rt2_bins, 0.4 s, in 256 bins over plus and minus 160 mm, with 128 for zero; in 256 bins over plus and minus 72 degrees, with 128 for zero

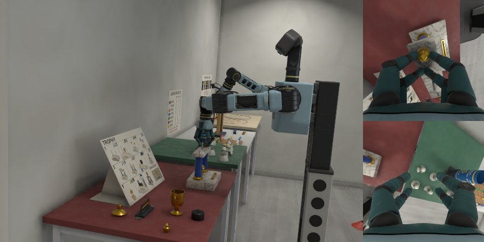R 455 -345 364, 41 -11 -91, 33 -91 25, 48, tips 19 -32 131, 19 32 131, -19 33 131, -19 -33 131. L 466 -69 193, 0 0 -100, -95 32 0, 18, tips 18 17 131, 19 -17 132, -19 -4 127, -19 8 128. Base. Camera 120 1843 587, 24 -96 -14, -97 -25 6

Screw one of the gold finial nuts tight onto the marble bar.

0 128 128 128 128 128 128 144 128 128 128 128 128 128 128 128 128 128 128 128 131 126 128 128 128 105 249 128 128 128 127 127 129 128 128 128 128 128 128 128 128 128
